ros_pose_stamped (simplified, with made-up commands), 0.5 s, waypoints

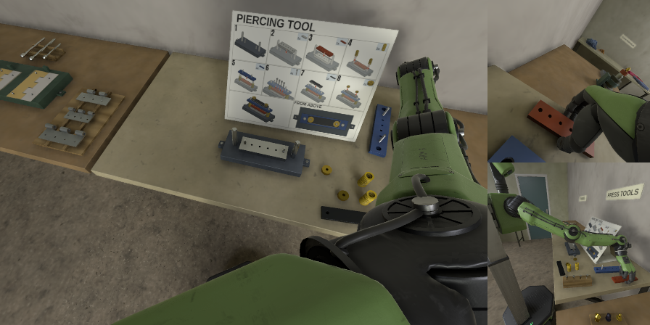R 366 -728 15, 0 0 -100, -63 -77 0, 37, tips 15 17 124, 24 69 126, 6 70 125, -10 40 66. Base. Camera 112 -26 605, 48 -19 -86, -37 -93 0
pose: {position: {x: 0.3656, y: -0.7276, z: 0.0151}, orientation: {x: 0.941, y: -0.337, z: -0.001, w: 0.001}}
gripper: {position: 0.0370}
thumb: {thumb_x: 0.0148, thumb_y: 0.0171, thumb_z: 0.1244}
index: {index_x: 0.0243, index_y: 0.0687, index_z: 0.1260}
middle: {middle_x: 0.0064, middle_y: 0.0696, middle_z: 0.1254}
ring: {ring_x: -0.0100, ring_y: 0.0403, ring_z: 0.0662}
base: {forward: 0.0000, left: 0.0000, turn_left: 0.000}

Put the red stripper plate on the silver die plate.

pose: {position: {x: 0.3661, y: -0.7272, z: 0.0140}, orientation: {x: 0.943, y: -0.333, z: -0.002, w: 0.000}}
gripper: {position: 0.0171}
thumb: {thumb_x: 0.0190, thumb_y: 0.0597, thumb_z: 0.1091}
index: {index_x: 0.0209, index_y: 0.0471, index_z: 0.1184}
middle: {middle_x: 0.0050, middle_y: 0.0493, middle_z: 0.1169}
ring: {ring_x: -0.0100, ring_y: 0.0404, ring_z: 0.0615}
base: {forward: 0.0004, left: 0.0000, turn_left: 0.001}
